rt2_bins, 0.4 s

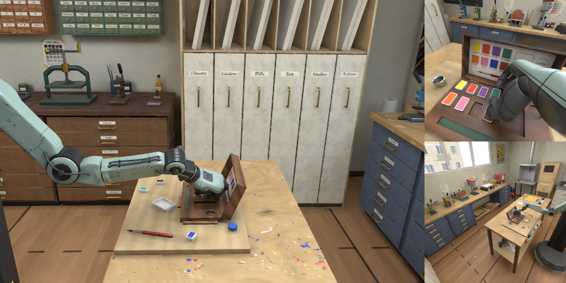R 241 -708 56, 49 0 -87, 0 -100 0, 14, tips 23 33 129, 23 78 130, 8 53 76, -13 51 68. Base. Camera -943 -662 713, 94 -4 -35, -4 -100 1

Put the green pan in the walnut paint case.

0 128 128 126 126 125 130 255 128 128 128 128 128 128 128 128 128 128 128 128 128 128 128
